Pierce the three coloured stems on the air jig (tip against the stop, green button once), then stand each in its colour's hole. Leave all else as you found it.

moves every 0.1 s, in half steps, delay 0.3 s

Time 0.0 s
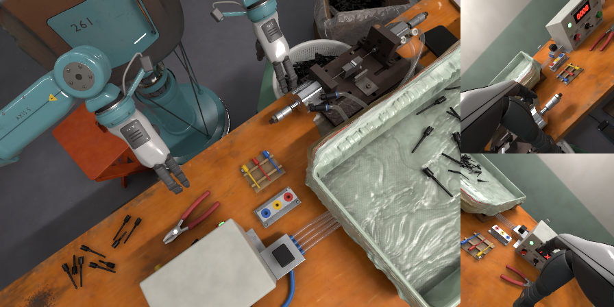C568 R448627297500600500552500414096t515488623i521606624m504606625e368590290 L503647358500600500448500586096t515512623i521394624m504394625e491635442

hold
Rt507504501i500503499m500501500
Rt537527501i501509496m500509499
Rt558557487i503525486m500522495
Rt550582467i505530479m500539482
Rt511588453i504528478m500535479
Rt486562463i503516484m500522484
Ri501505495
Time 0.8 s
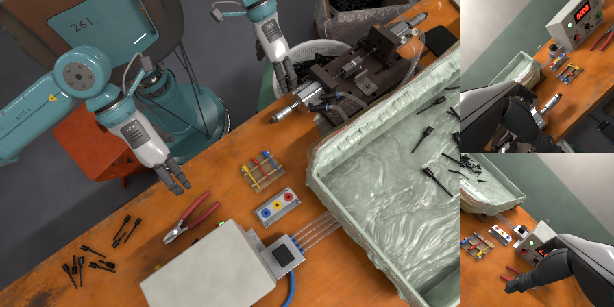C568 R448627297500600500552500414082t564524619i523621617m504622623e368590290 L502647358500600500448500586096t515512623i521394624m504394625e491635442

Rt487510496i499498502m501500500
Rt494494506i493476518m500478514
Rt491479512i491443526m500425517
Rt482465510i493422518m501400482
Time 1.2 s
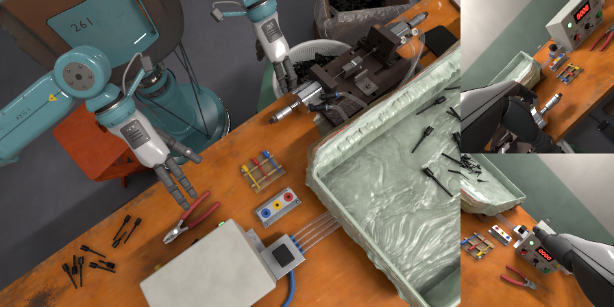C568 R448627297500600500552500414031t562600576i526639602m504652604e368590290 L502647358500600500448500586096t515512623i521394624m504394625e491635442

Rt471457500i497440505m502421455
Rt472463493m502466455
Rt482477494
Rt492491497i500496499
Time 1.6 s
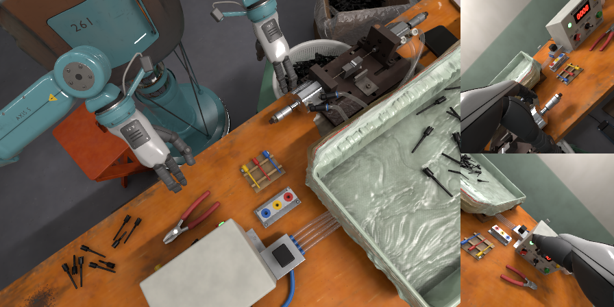C568 R448627297500600500552500414000t546576588i516570629m505560608e368590290 L503647358500600500448500586096t515512623i521394624m504394625e491635442

Rt497497498 Lm500501500
R496506495494492501500t498498499i501496499m500500499 L497502493499508497500t500494501i500506501m500506500
R491514485487482501500 L492506483498522492500t500489501i500511501m500512500
R482524472478468505500t499499499 L488510474498530492500t500488501i500512501m500512500
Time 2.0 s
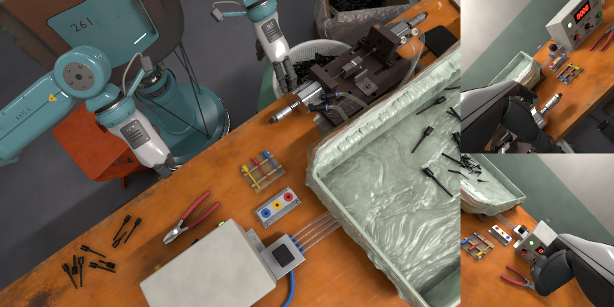C568 R448627297500600500552500414000t524546582i517551626m506544575e368590290 L503647358500600500448500586096t515512623i521394624m504394625e491635442

R476532463468454506500t499500499 L489510472500534496500t500487500i500512500m500512500
R471538456462446507500t499500499 L490508470500538500500t500488500i500511500m500512500
R469544452460442508500 L490508470501538503500t500488500i500511500m500512500
R466546450458440506500e414498497 L491508473500540504500t500487500i500511500m500512500
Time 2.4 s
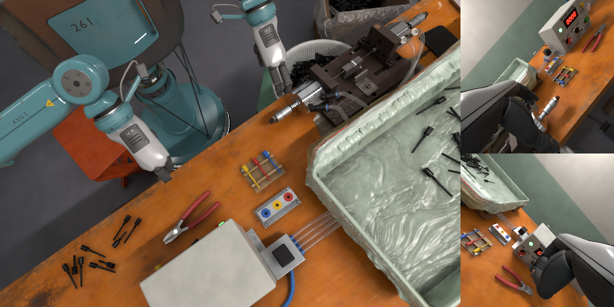C568 R445630292498599488566492425000t522544581i518548625m506544574e359590288 L501648355504600499463503593079t515500624i521407626m504406625e493634442

R466546450458438506500e416494501 L491508473498542506500t500489500i500511500m500512500
R466544450458440506500 L493508474493542507500t500490500i500512500m500512500
R466546450460440508500 L493508474490542508500t500491500i500513500m500512500
R464546449460440508500 L493508474487542506500t500491500i500512500m500511500
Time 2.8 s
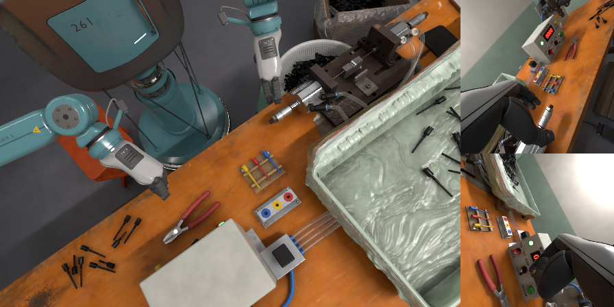C568 R439639281505591459591479464000t521544580i518548625m506544574e342590288 L499650348502600498491502600049t515485625i521421626m504421625e498631439

R465544447458440506500 L490510475481542504500t500490500i500507500m500505500
R466546445458440506500 L490510475477538499500t500496500m500504500
R468548446460442508500 L491512477474536496500t500496500
R481552448470454507500 L489512476472534492500t500496498i500504498m500503499
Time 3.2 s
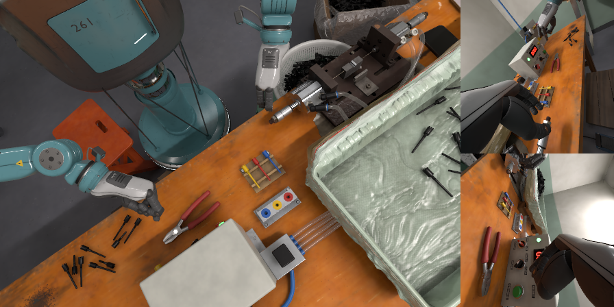C568 R432648269523576439597481513000t521544580i518548625m506544574e328590290 L497652342496599491522510597024t515474625i521436626m504435626e501629437

R502556452483472504500 L488512478473530487500t500498500i500501500m500501500e483514496
R515550462493488500500 L488512478471526482500
R517538473497496501500 L487512475472524477500
R512520484 L486514474474520474500
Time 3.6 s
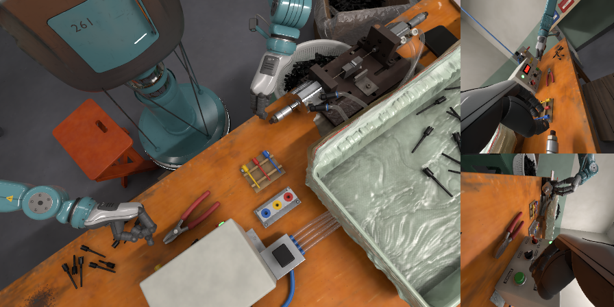C568 R427658257544560434586494551000t521544580i518548625m506544574e327596292 L495654337495596473547526584014t515468624i521439625m504438625e499631437

R506508494 L486514474478516472500
L484514476482514469500
L484512476484514469500
L486514474487514468500
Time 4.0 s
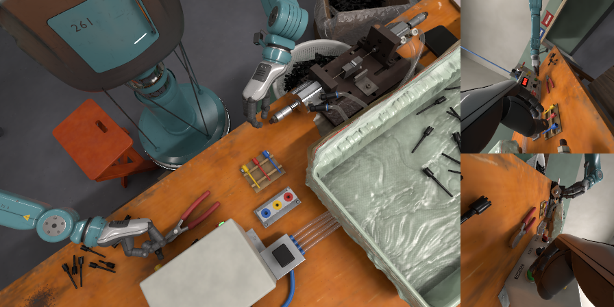C568 R430665252546559434584496555000t521544580i518548625m506544574e331601293 L492657331505589455565531569016t515469625i521438626m504438626e495634436

L487518473492514469500
L494528472494510472500
L502540475497508479500
L506544483500504486500
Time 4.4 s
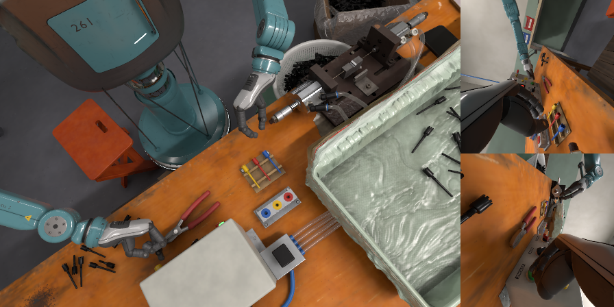C568 R430665252546559434584496554000t521544580i518548625m506544574e331601293 L490659325520581444578522559016t515469625i521438626m504438626e494635433

L511540490501500491500
L508528495
L504512498500498500500
hold
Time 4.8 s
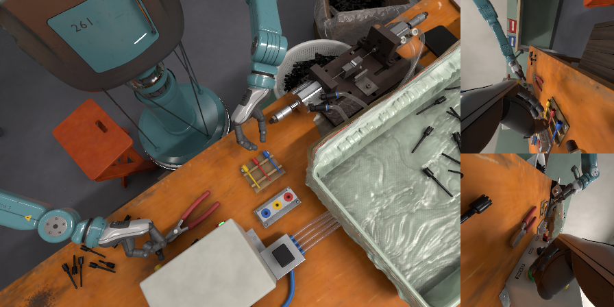C568 R430665252546559434584496554000t521544580i518548625m506544574e331601293 L490667320528576442583511555016t515469625i521438626m504438626e492637430

hold
L503502499
L509516494
L514528490
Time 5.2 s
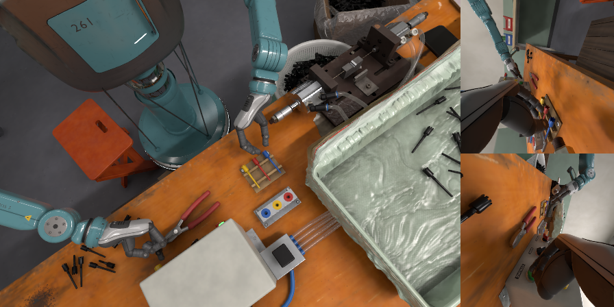C568 R430665252546559434584496554000t521544580i518548625m506544574e331601293 L491670320529576442582510556016t515469625i521438626m504438626e492637429

L512532489500502500500
L508526491
L503516495
hold
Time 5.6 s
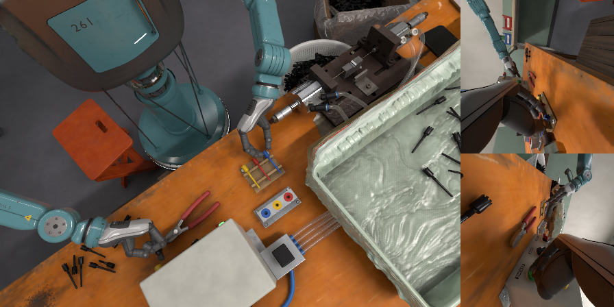C568 R430665252546559434584496554000t521544580i518548625m506544574e331601293 L493675318529576442583511555016t515469625i521438626m504438626e492637427

Li500499500
Lt500497500i500504500m500503500
Lt500494500i500506500m500505500
Lm500506500
Li500508500m500506500
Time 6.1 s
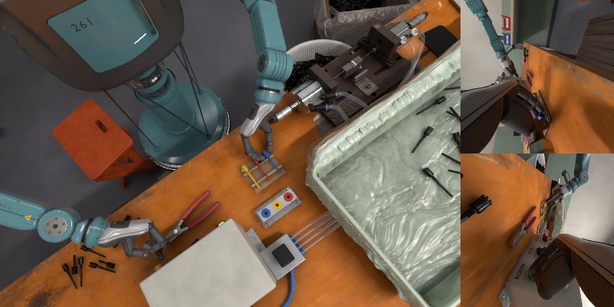C568 R430665252546559434584496554000t521544580i518548625m506544574e331601293 L494677317529576442583511555015t515469625i521438626m504438626e492637427

Lt500500499i500507499m500506499
L502504501t500494498i500505498m500501499
Lt501487496i500507496m500501498
Lt502481494i500509496m500502498
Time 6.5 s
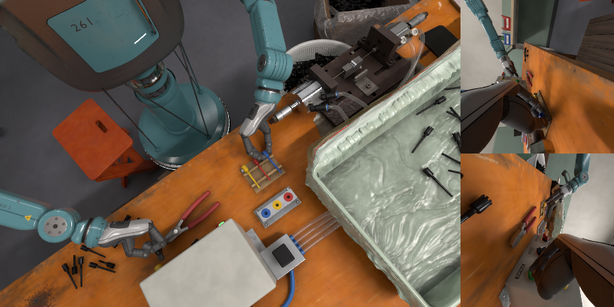C568 R430665252546559434584496554000t521544580i518548625m506544574e331601293 L494676317529576442583511555008t515466625i521443627m504444626e492637427

Lm500504498
Li499511496m500505498
Lt501485495
hold
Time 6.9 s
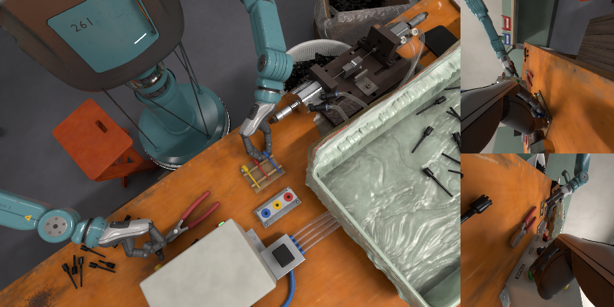C568 R430665252546559434584496554000t521544580i518548625m506544574e331601293 L494676317529576442583511555006t515464624i521443626m504444625e492637427

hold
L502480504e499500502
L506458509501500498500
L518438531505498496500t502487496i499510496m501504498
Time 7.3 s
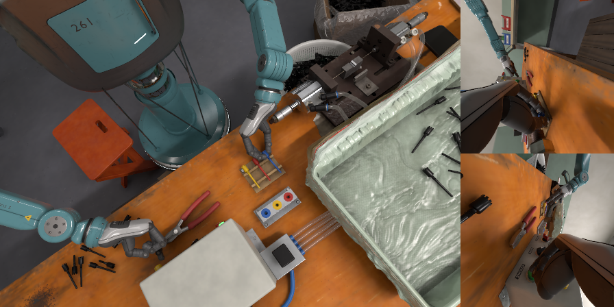C568 R430665252546559434584496554000t521544580i518548625m506544574e331601293 L494676317529576442583511555005t515464624i521443626m504444625e492637427

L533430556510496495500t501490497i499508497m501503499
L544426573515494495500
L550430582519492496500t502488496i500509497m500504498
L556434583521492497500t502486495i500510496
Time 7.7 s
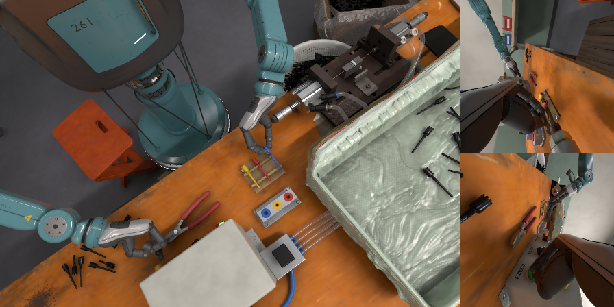C568 R430665252546559434584496554000t521544580i518548625m506544574e331601293 L497667322531577444583507556004t515463624i521444626m504444625e496634432

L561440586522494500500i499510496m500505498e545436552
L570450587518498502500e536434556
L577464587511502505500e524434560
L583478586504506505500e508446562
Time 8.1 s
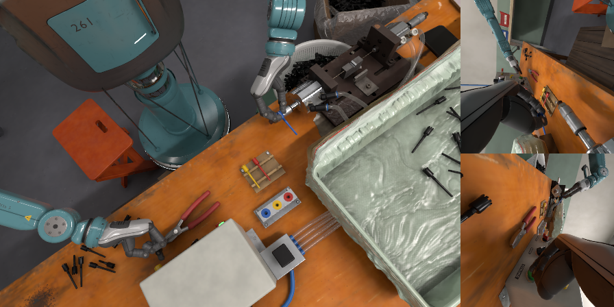C568 R430665252546559434584496554000t521544580i518548625m506544574e331601293 L508652340536583457580497560004t515463624i522444626m504444625e506621444

L588492585499508502500e492466557
L589502583492508497500e479488548
L589512583487506494500
R500500500 L586528581485506493500
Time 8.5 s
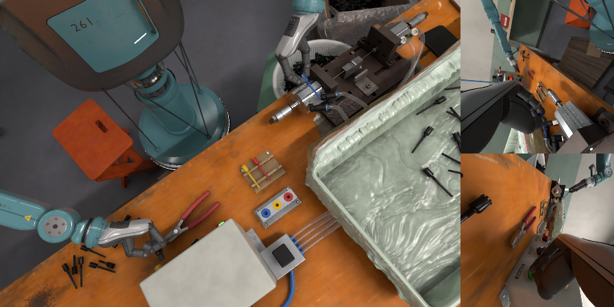C568 R430665252546559434584496554000t521544580i518548625m506544574e331601293 L524646358533586461581496558004t515463624i521444626m504444625e508610457

L579544574488506492500
L562560556491504492500
L543566537491502492500
L527558522494502494500
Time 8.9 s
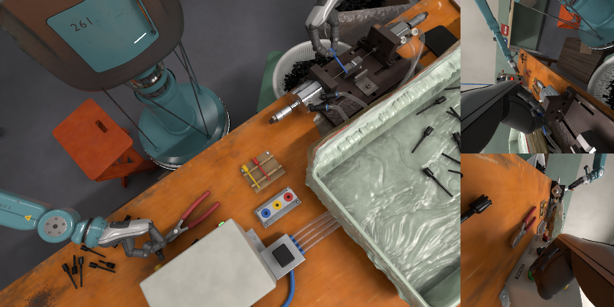C568 R430665252546559434584496554000t521544580i518548625m506544574e331601293 L542649375533581452584498554004t515463624i521444626m504444625e503613462

L516542512498502496500t501489497i499509497m501504498
L507524504t501491497i500508497m501503498
hold
Lt501490497
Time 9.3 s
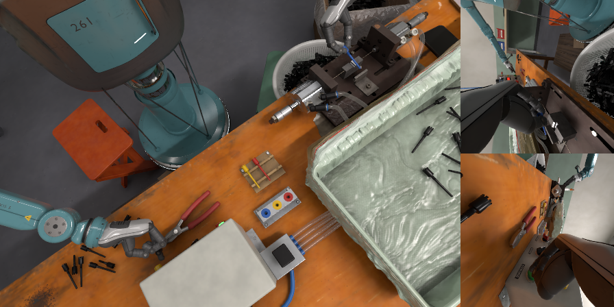C568 R430665252546559434584496554000t521544580i518548625m506544574e331601293 L551661382535576446585497552004t515463624i521444626m504444625e500617460

hold
L502500501498500499500
L501506503490500494500
L497512505483500489500
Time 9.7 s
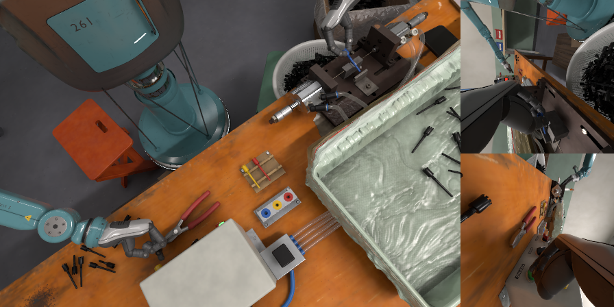C568 R430665252546559434584496554000t521544580i518548625m506544574e331601293 L551663383536576446585497552004t515464624i522444625m505444625e500618460

L497514505479498484500
L498514503477498483500
L498516503476500485500
L498516503480500487500
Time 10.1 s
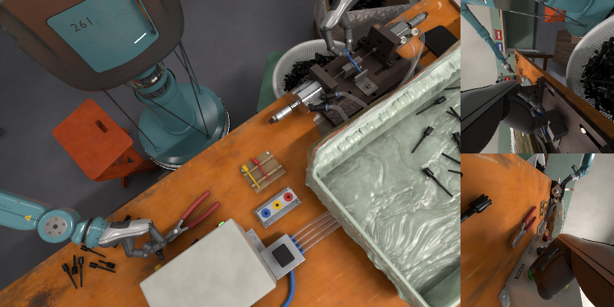C568 R430665252546559434584496554000t521544580i518548625m506544574e331601293 L551664383540569440585496552004t515464624i522445625m505444625e495622461

L499518502486500491500
L501518498
L502512497
L503504495
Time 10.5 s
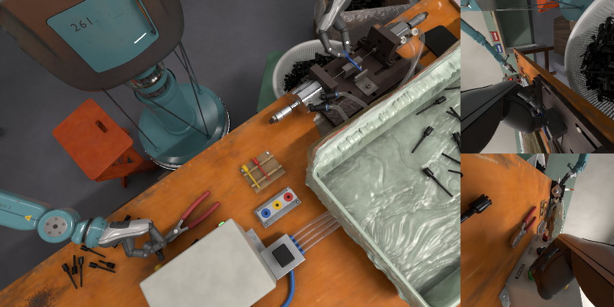C568 R430665252546559434584496554000t521544580i518548625m506544574e331601293 L551667383547555431584496553004t515464624i522445625m505444625e489628460

hold
L502500497t502492498i499505498m500503499
Lt501497500i500502500m500501500
Lt500501500i500499500m500499500
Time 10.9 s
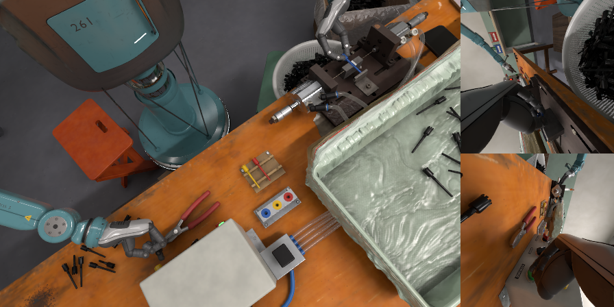C568 R430665252546559434584496554000t521544580i518548625m506544574e331601293 L552669383547553430585496553004t515464624i522445625m505444625e489628459

Lt499501500i500499500m500498500
Lt499502499i500498499m500497500
Lt499502500i500498500m500497500
Lt500506500i500493500m500494500
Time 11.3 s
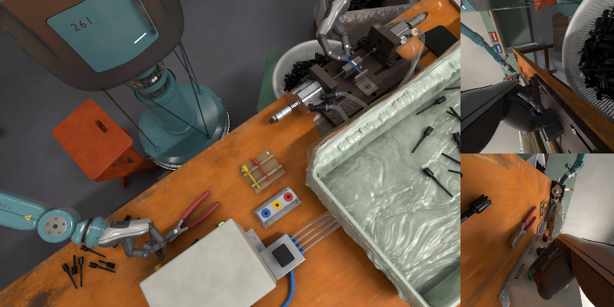C568 R430665252546559434584496554000t521544580i518548625m506544574e331601293 L552669382547554430585496553007t516465625i522443626m505443625e489628458

Lt500508500i500490500m500491500
Li499492500
hold
hold
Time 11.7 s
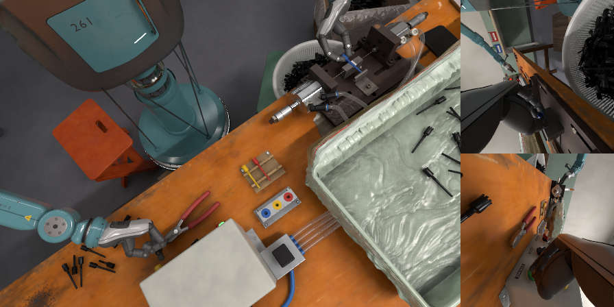C568 R430665252546559434584496554000t521544580i518548625m506544574e331601293 L552669382547554430585496553016t515469625i522438626m504438625e489628458

hold
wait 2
R508498495
R514498490
R516498486
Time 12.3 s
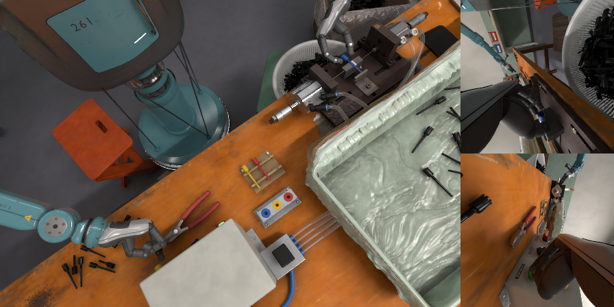C568 R430665252546559434584496554000t521544580i518548625m506544574e331601293 L552669382547554430585496553027t515474624i521432626m504432625e489628458

R512500484
R510500485
R508500488
R506500490
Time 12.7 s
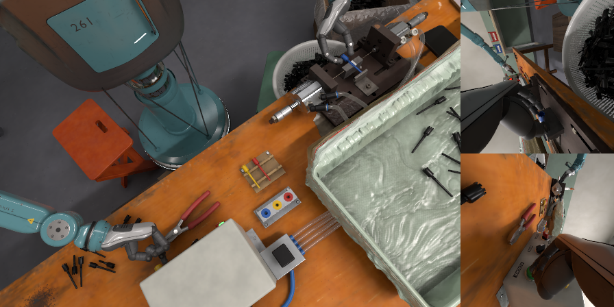C568 R433665249546559434584496554000t521544580i518548625m506544574e335601292 L552669382547554430585496553027t515474624i521432626m504432625e489628458

R506500490i499500500
R504500490
hold
Ri499502501
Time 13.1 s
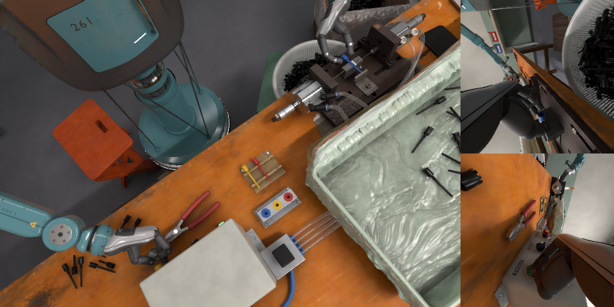C568 R434665248546560434584495555000t521544580i518547624m506544574e337601292 L552669382547554430585496553027t515474624i521432626m504432625e489628458

L501502498
Ri499503501
L501500498502500501500
R496498500i499504501 L501498498512498508500
R489498510 L501496498524498515500
R484500521i499503501 L501496498529496518500
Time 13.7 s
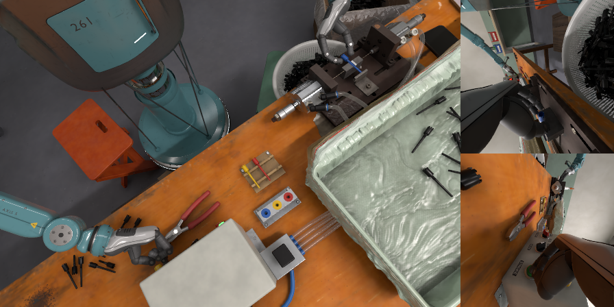C568 R435665248546560434584495555000t521544580i517546624m506544574e337601292 L552669382547554430585496553027t515474624i521432626m504432625e490628458

R483500523i499504501 L500496496528496520500t500497500i500503500m500502500
R488500516i500501500 L500498496528496520500t500495500i500506500m500504500e541466495
R496500507 L502498497527496517500t500495500
L503498499517498511500t500496500i500506500m500504500
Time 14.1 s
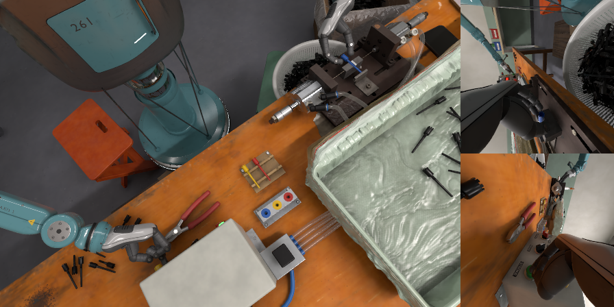C568 R432665251546559434584496554000t521544580i517548625m506544574e333601293 L552669382542569441584496555027t515474624i521432626m504432625e496623459

Ri500502501 Lt500496500i500506500m500504500
Ri500502501 Lt500496500i500506500m500504500
Lt500496500i500506499m500504500
Lt500498500i500507499m500504500
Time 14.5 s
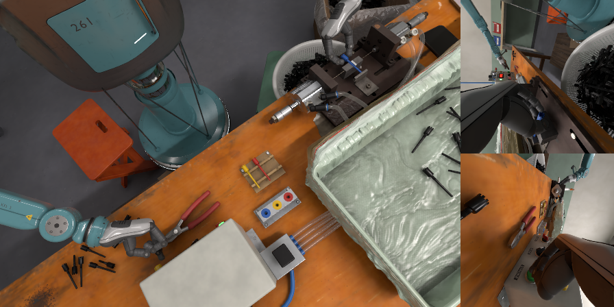C568 R431665252546559434584496554000t521544580i518546624m506544574e332601293 L552669382535581453583496556015t515469624i521439626m505437625e502618457

Lt500501500i500501500m500504501
Lm500504500
Lm500505500
Lt500494498i500505498m500501499
